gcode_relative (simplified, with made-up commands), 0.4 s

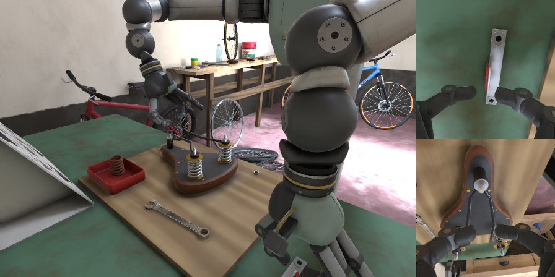R 457 -244 133, -9 41 -91, -100 -5 7, 21, tips 0 -20 129, 23 103 129, 0 18 130, -23 102 129. L 619 187 49, 0 4 -100, -8 -100 -4, 20, tips 0 20 129, 23 -100 131, 0 -18 131, -23 -101 130. Base. Camera 891 248 368, -70 -59 -40, -65 76 0

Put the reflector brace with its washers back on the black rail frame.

T2 G91 G1 X0.4 Y-0.3 Z-30.6 A0.0 B0.0 C0.5 S19.7
T2 M100 (thumb) 0.0 -1.2 0.4
T2 M100 (middle) 0.0 1.2 -0.1
